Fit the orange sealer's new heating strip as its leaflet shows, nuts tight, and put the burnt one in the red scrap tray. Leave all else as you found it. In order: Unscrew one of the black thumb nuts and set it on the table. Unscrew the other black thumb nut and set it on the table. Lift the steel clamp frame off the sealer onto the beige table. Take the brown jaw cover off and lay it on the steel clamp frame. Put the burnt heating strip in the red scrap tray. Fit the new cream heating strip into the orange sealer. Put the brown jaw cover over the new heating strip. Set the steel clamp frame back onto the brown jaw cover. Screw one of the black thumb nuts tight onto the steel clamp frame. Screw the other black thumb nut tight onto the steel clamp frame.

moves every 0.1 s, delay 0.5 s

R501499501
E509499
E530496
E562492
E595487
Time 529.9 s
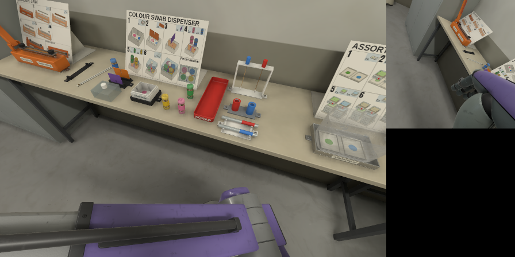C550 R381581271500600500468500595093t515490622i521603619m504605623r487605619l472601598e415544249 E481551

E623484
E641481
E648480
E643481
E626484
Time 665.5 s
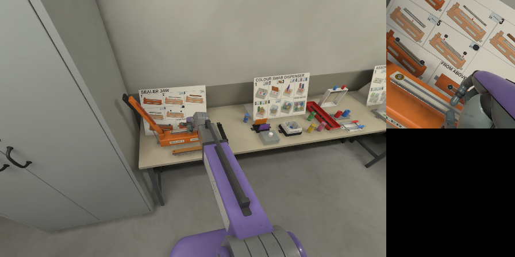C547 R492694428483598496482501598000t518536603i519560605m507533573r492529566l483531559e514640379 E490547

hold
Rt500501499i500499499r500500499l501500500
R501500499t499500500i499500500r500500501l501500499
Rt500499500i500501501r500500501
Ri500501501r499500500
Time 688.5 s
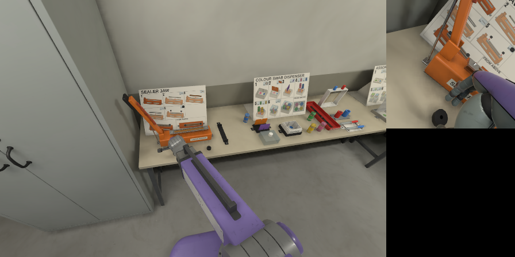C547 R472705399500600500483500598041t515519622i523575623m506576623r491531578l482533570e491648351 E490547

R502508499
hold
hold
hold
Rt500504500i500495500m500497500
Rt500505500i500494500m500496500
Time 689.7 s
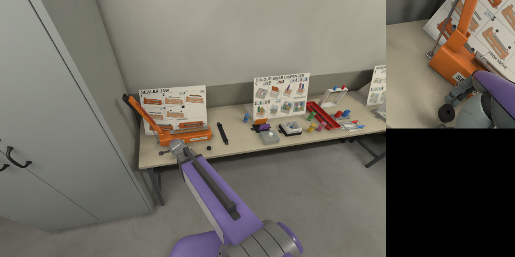C547 R472711399500600500483500598036t515522622i523572623m506573622r491531578l482533570e492653351 E490547

Rm500494500
Rt500500499
Rt500503500i500498500m500500499
Rt501512498i499494499m500498498r500499498l500500499
Rt502519495i499490498m499494497r500499496l501499496
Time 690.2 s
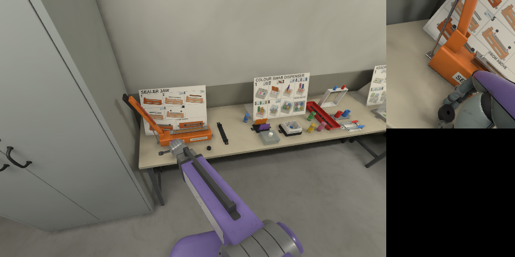C547 R472711399500600500483500598025t515526622i524565623m506568623r491531578l482533570e492653351 E490547

Rt502523492i498488497m499490496
R501495500500499500500t502515495i499492498m500493498r500499496l502499496
R501489500500497500500m500494498r500499496l502500496
R501477500500491500500i499491498r500499496
R501465499500484500500r500499496l501499496
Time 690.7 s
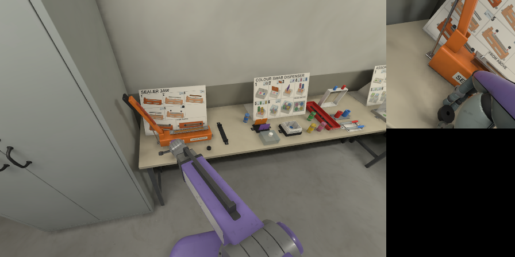C547 R472711399500600500483500598023t515526622i524564623m507564623r491531578l482532570e492653351 E490547

R501455501500476500500t501514496r500499496l500499496
R500452503499471500500t501515495m500492497r500499496
R499457508499463500500t502517495i498489498r500499496l500500497
R498468513499453500500t502519493i498488497m500490496r500499496
R497478518500445501500t502520493r500500496l501501498
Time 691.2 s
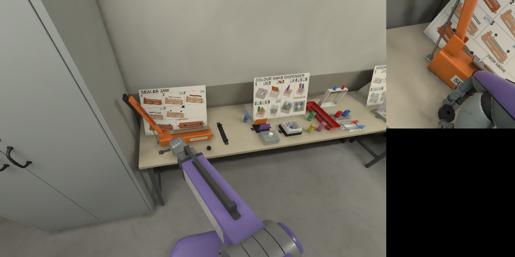C547 R472707399500600500478500598021t515528622i524564623m506564623r491530573l484531563e493649351 E490547

R497484521500442502500r500500496
R496488522499442501500
R496490522499443501500
R496492523499442500500
R496495524499442500500
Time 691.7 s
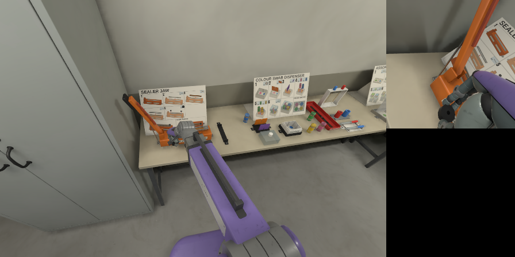C547 R471687401502600500431501572021t515528622i524563623m506564622r492528568l483531558e501633361 E490547

R496497525499442500500
R496499525499443500500
R496500522499448500500
R497501519499454499500
R498501513499468499500
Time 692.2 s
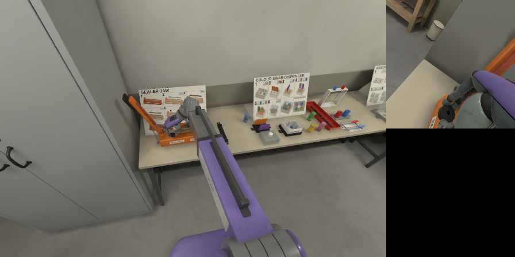C547 R469682411501600501401501484021t515528622i524563623m507564622r492528565l484531557e502629395 E490547

R499500506499484499500
hold
hold
hold
hold
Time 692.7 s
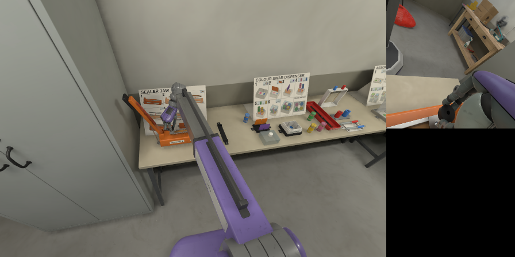C547 R467681423499600501451500413021t515528622i524563623m507564622r492528565l484531557e486629424 E490547

R501506499
R501512498
R501514498
R501510499t503520493r500501498
R501507499
R501506499
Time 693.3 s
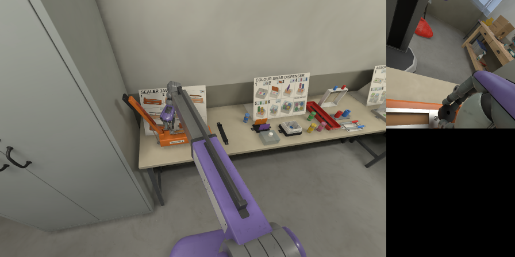C547 R467681424500600500464500407021t515528622i524563623m507564622r492528565l484531557e481629428 E490547

R501504499
hold
hold
R501500499500507500500
R501500499500517500500
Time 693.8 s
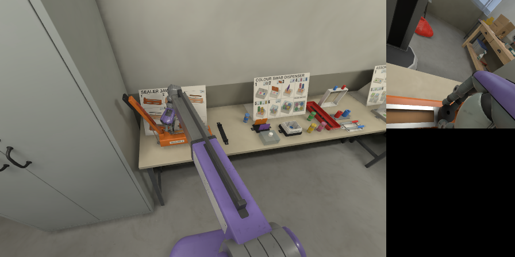C547 R467687424500600500464500407021t515528622i524563623m507564622r492529565l484531556e481634427 E490547

R501500499501530500500
R501500500501541500500
R501500500500551500500
R501500500500558501500
R501500500501562501500
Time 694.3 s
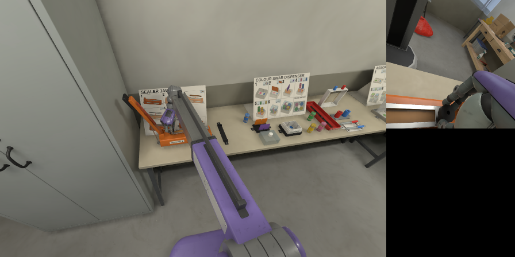C547 R467688424500600500462500408021t515528622i524563623m507564622r492529565l484532556e482635427 E490547

R501500500501562500500
R501500500501563500500t504521493i497488497m499491497r500500498
R501500500501563501500
R501499500501562501500
R502499500501562500500
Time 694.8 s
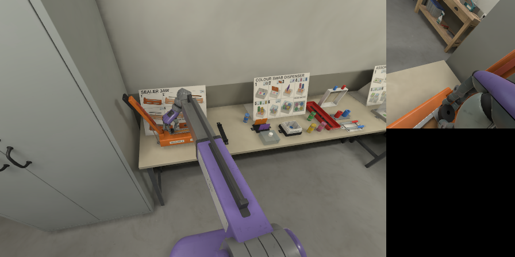C547 R466688424501600500411501454021t515528622i525563623m507563622r492529565l484532556e495635416 E490547

R502498500501561500500
R502498499502560500500
R501498499502559500500
R501497499501559499500
R501497500501543499500
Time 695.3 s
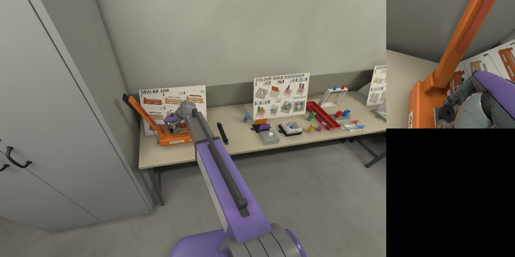C547 R466688425501600499415501553021t515527622i524563623m506563622r492529565l484532556e499634390 E490547

R501497500502521499500
hold
hold
hold
R501498499500498500500t502513496i499493499m500495498r500500499
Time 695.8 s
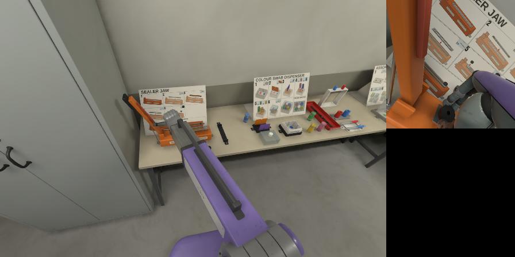C547 R466688425500600499499501600021t515528622i523563623m506563623r492529565l484531556e482634375 E490547

R501499498500495501500t500502500i500499500m500499500r500500499l500500501
R502500498500490501500t500499500i500501500m500501500r499500500l500500499
R501499498500483500500r500500499l501500500
R501500498499468500500t500499500i499500500m500501500r500500499l501500500
R501500499499455500500t500499500i499500500m500501500r501500500l500500501
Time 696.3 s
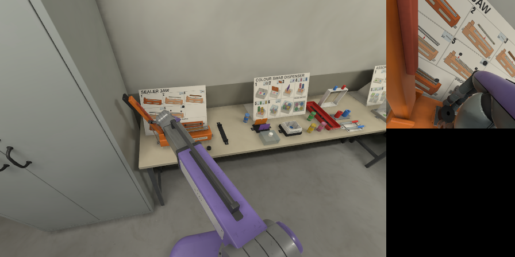C547 R467688425501600500517500599021t515527622i523562623m506563623r492529565l484531556e477634374 E490547

R498499497500445501500t500496500i500503500m500504500
R494499495500442501500t500493499i500510499m500509499r499501504l499500506
R496498487500441501500t500495500i501511499m500510499r499501506l500499507
R503498482500443501500t500498500i500507499l499500506
R511498485500459502500i500501500m500502500r500500506l500501508
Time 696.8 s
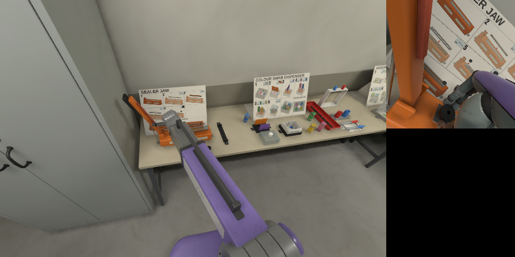C547 R467688424501600499485501599025t515526622i523565623m506565623r492529565l484532556e483634375 E490547

R515499493500483502500t500501500m500499500r500500505l500501505
R511500500499517501500m500498501l500501504
R505500504499545500500m500497500r499501503l500501502
R504500505499559499500m499493500l500501502
R505500504500561500500m499488499l500501502
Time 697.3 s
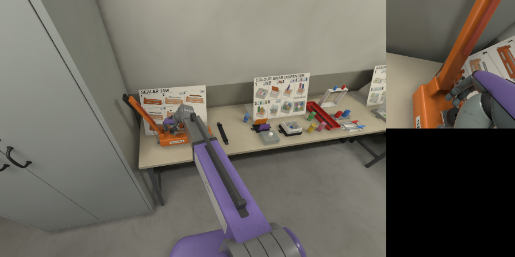C547 R466688420501600500411501546041t515520622i524576623m506576622r492530571l483531562e498634385 E490547

R507500500501560500500i500498500m499486498r500501501l500500502
R508500496501561499500m499485498r500501501
R509499497501549499500i498490500m499488497
R510498504501528499500i497486500m500495499l500500501
R505499511501498499500i498486499m500503500l500500501
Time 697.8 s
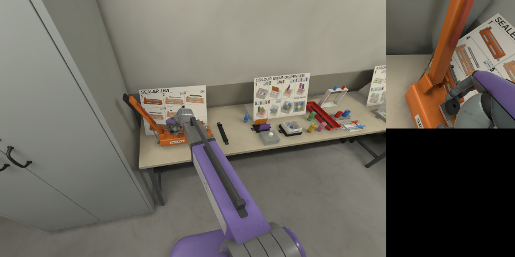C547 R469688420500600499442501582045t515521622i524578623m507584624r491530577l482532568e498634378 E490547

R495499516500469499500i499493499m500506501
R486499513500450500500i500501500l500500501
R482499503500441501500i501504500m500503501
R484498492501438501500
R493498482501437501500
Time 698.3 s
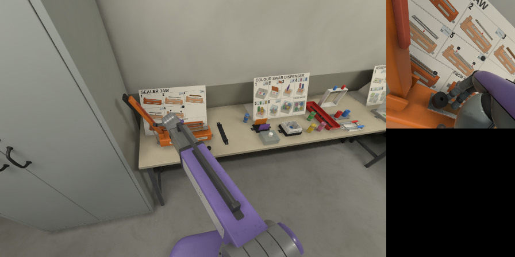C547 R472688421500600500511501599035t515521622i523573623m506568622r491531578l482532569e484634371 E490547

R503498479500442502500i500501500
R512498485500463502500
R514498495499492501500
R509499502499526500500
R505500505499550500500m500496499
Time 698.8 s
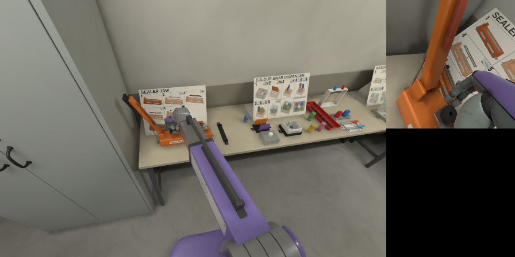C547 R465688423502600500432501573038t515521622i524573623m506574623r491531578l482532570e493634381 E490547

R504500504500560500500m499492498
R505500502501561500500m499488498
R507500498501560500500m499486497
R508499495501559500500i498492500m499485497
R509499499501543499500i498488500m499489498
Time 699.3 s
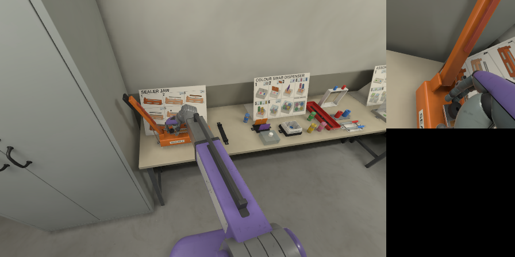C547 R468688419501600500418501558042t515521622i524574623m507582624r491531578l482532570e501634385 E490547

R509498506501520499500i497485500m500497500
R502499513500489499500i498487499m500504501
R492499516500462500500i499494499m500506501
R485499511500446500500i501502500m500505501
R481498500501440500500i501504500
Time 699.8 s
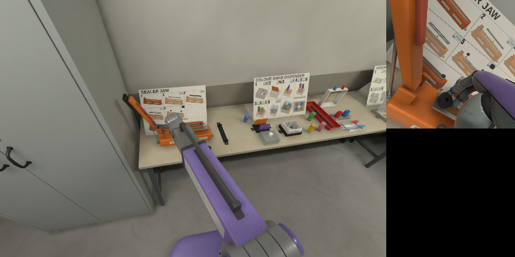C547 R470688420499600499502501600041t515521622i525583623m506570621r491531578l482532570e487634370 E490547

R485498488501438501500i501505501
R496499479500436501500
R507498480500448502500
R513498489500471502500
R513499498499503501500
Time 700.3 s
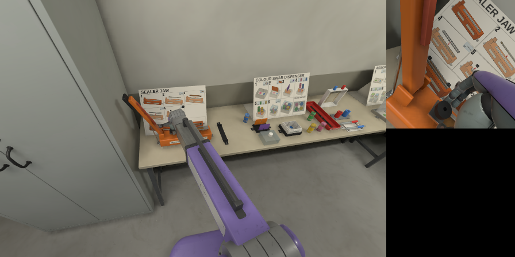C547 R468689425501600499462501592036t515521622i523570623m506573622r491531578l482532570e490635377 E490547

R508500503499534500500
R504500504499554500500
R505500504500561500500m499491499
R506500501501562500500m498487499
R508500497501561500500i499496499m499485498
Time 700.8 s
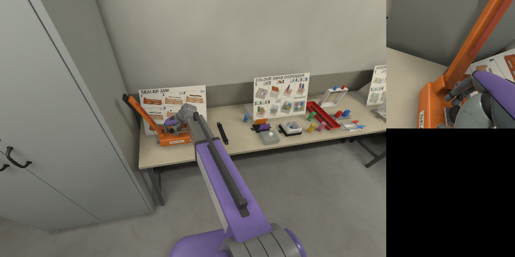C547 R468688419500600501408500539039t515521622i524574623m506577623r491531578l482532570e501635387 E490547

R508499496501556500500i497491499m499487497
R509498501501536499500i497487499m500491498
R508498508501511499500i497486499m500501500
R499499513500480499500i498489499m500505501
R489499515500456500500i500498500m500506501
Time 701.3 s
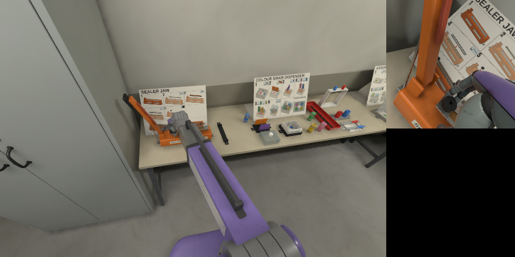C547 R469689421500600499471501596045t515521622i526583623m506578624r491531578l482532570e493634374 E490547

R483499508500443500500i501503501
R481498497501439501500
R488498485501438501500i501503500
R499498478500437502500
R509498483500454502500i500501500
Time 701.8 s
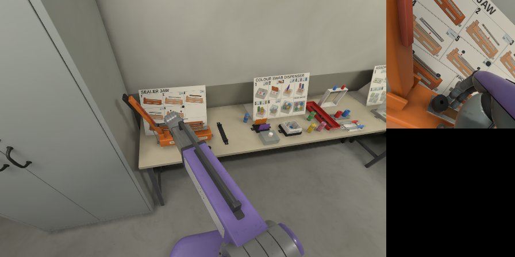C547 R471689424500600499493501600035t515521622i522570622m506571622r491531578l482532570e486635373 E490547

R514498492
R512499500499513501500
R506500504499542500500
R504500504500558500500m500494499
R505500503500561500500m499490499
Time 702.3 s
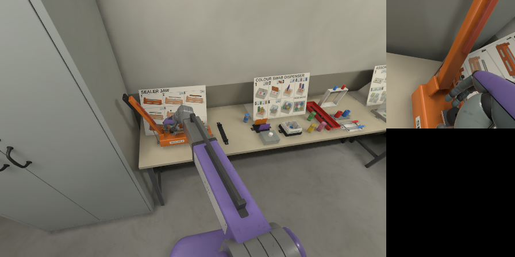C547 R465689420501600500412501548038t515521622i524574623m506574623r491531578l482532570e497635384 E490547

R507500500501560500500m499487499
R508500496501560499500i499494500m499486498
R508499497501551499500i498490500m499488498
R509498503501530499500i497486499
R505498510501501499500i497486499m500502500
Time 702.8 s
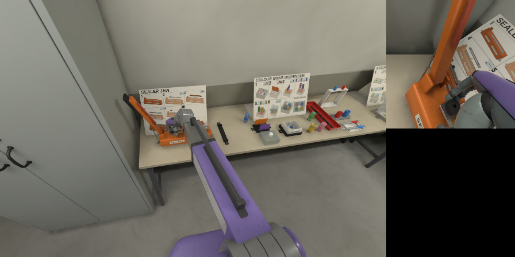C547 R469689420500600499441501581044t515521622i524577623m507583624r491531578l482532570e498635379 E490547

R496499515500471500500i498490499m501505501
R489499514500452500500i500501500
R488498506500444500500m500503501
R490498498501444501500i502505501
R494498496501462502500
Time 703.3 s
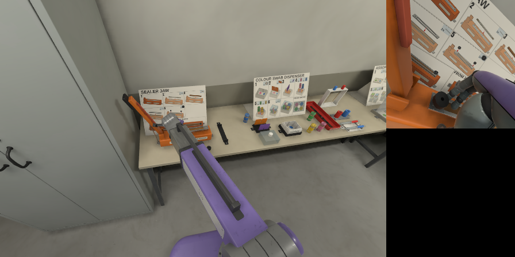C547 R472689421500600500511501599035t515521622i523574623m506568622r491531578l482532570e484635371 E490547

R498498498501483502500
hold
hold
R501499499500500500500
hold
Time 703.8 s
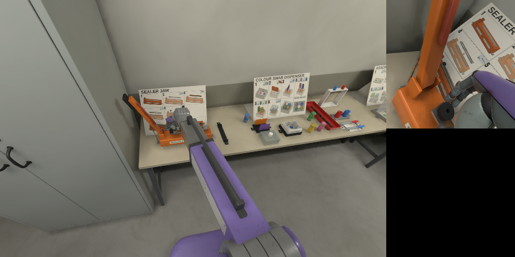C547 R467689425501600500438501578037t515521622i524573623m506574623r491531578l482532570e494635381 E490547

hold
R499499487499476500500
R499499477500456500500
R505498482500462501500
R511498493500485501500
R510499501499519500500
R506500505499546500500m500498499
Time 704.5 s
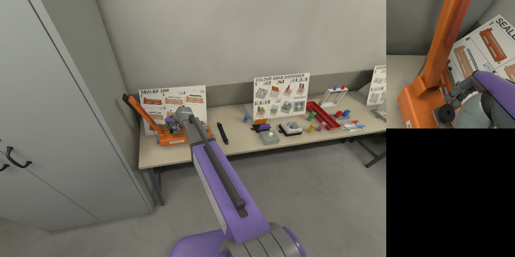C547 R466689424500600500431500572038t515521622i524574623m506574623r491531578l482532570e496635383 E490547

R504500505500559500500m499493499
R505500503501561500500m499489498
R507499499501561499500m498486498
R508499496501560499500i497494499m499485497
R509499498501547499500i496489499m499487497
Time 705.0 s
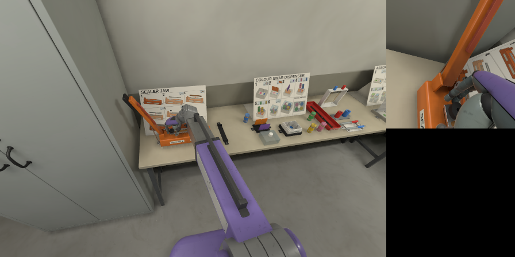C547 R468689419500600499416501555042t515521622i524574623m507581624r491531578l482532570e502635385 E490547

R510498504501525499500i496486499m500496499
R504498511501494500500i498487499m500504501
R494499516500466500500i500494499
R486500513500448500500i501501500m500505501
R481499503501440500500i501503501
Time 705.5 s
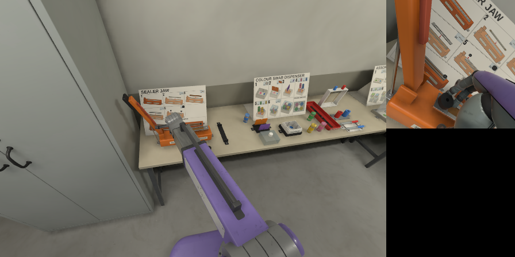C547 R470689420500600499500501600041t515521622i525584623m506571622r491531578l482532570e487635371 E490547

R484498491501438501500i501504501
R494498481500437501500
R504498479500444502500
R512498487500466502500
R514498496500496502500
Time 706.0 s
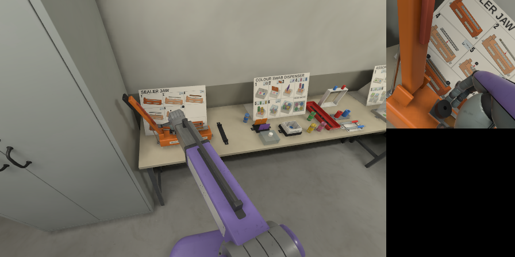C547 R468689425501600499465502594036t515521622i523571622m506573623r491531578l482532570e489635377 E490547

R509499503499529501500
R504500505499551500500m500496500
R504500505500559500500m499491499
R505499502501559500500m499488499
R507499498501559499500m499486498
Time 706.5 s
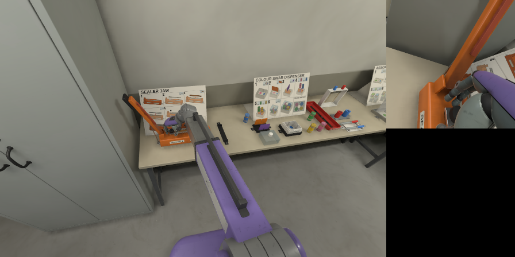C547 R467689419501600501408500539039t515521622i524574623m506576623r491531578l482532570e500635387 E490547

R508499495501558499500i498493500m499486498
R509498499501542499500i497489499m499489497
R509498506i497486499m500498499
R502499512500488500500i498487499m500504501
R492499516500462500500i499496500m501506501
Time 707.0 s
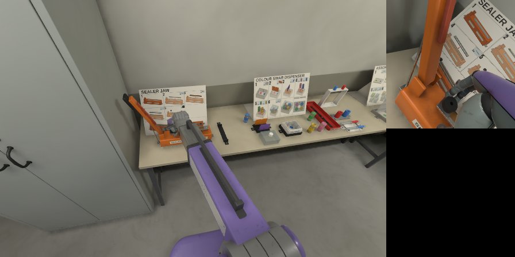C547 R469689421500600499466501594045t515521622i526582623m507580624r491531578l482532570e494635374 E490547

R485499510500445500500i500502501
R480498500501439500500
R485498488501437501500i501503500
R496498480500436502500i501502500
R507498481500448502500
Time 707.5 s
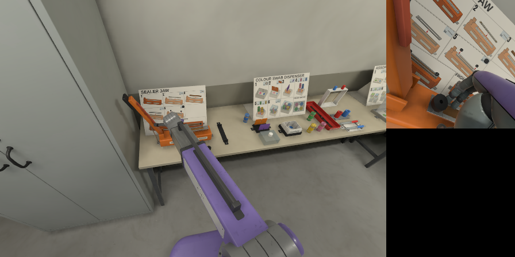C547 R471689423500600499499501600035t515521622i523570622m506571622r491531578l482532570e485635372 E490547

R513498489500471502500
R512499497499503501500
R507500503499535500500
R504500505500554500500m499496500
R505499504500560500500m498492499
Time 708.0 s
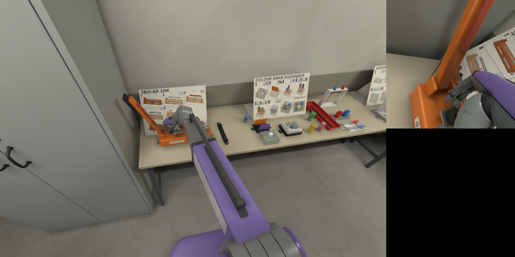C547 R465689420502600500415501552038t515521622i524574623m507574622r491531578l482532570e497635384 E490547

R507499501500559500500m497488499
R507499497501559500500i499496500m498486498
R508499495501556499500i498491500m499486498
R509498500501539499500i497488499m500490498
R509498508501514499500i497485499m501500500
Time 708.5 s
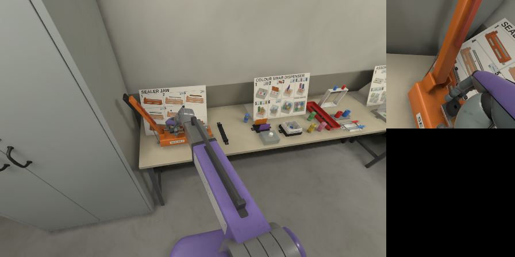C547 R468689420500600499436501577043t515521622i524575623m508583624r491531578l482532570e499635380 E490547

R500499514501483499500i498487499m501505501
R490499516500458500500i500497500
R483499508500444500500i501502501m500504501
R481498497500439501500i501504500m500502500
R487498486501438501500
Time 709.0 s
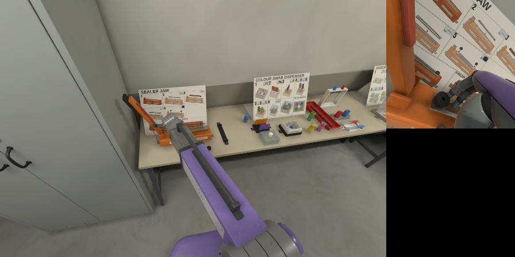C547 R471689421500600499511501599037t515521622i524577623m506568622r491531578l482532570e484635370 E490547

R498498479501437502500i500502500
R508498482500452502500
R514498491
R512499499499510501500
R506500504499540500500
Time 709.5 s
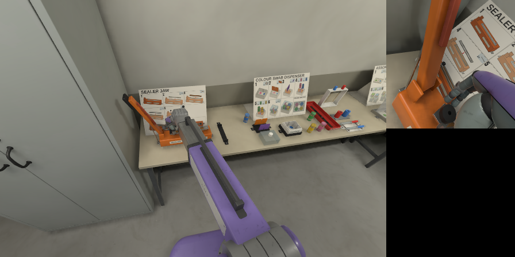C547 R465689424502600499440502580037t515521622i524572623m506574623r491531578l482532570e492635380 E490547

R504500505500556500500m499495499
R505499504501560500500m498491499
R507499501501559500500m498487498
R508499498501559499500m498485498
R510499497501553499500i497493499m498484497
